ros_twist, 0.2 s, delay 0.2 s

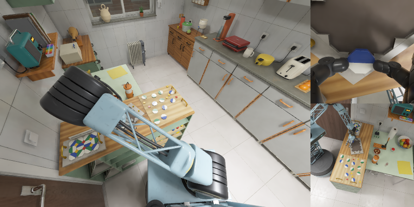R 462 465 44, 0 1 -100, 2 -100 -1, 43, tips 0 -36 159, 30 108 170, 0 30 160, -30 112 167. Base. Camera 16 201 908, 62 -3 -79, -4 -100 0

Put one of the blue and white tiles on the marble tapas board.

twist: {linear: {x: -0.001, y: 0.001, z: -0.025}, angular: {x: 0.00, y: 0.00, z: 0.00}}
gripper: {position: 0.028}
thumb: {thumb_x: 0.000, thumb_y: 0.000, thumb_z: 0.000}
index: {index_x: 0.000, index_y: 0.005, index_z: -0.001}
middle: {middle_x: 0.000, middle_y: 0.000, middle_z: 0.000}
ring: {ring_x: 0.000, ring_y: 0.000, ring_z: 0.000}
cmd_vel: {linear: {x: 0.000, y: 0.000}, angular: {z: 0.00}}
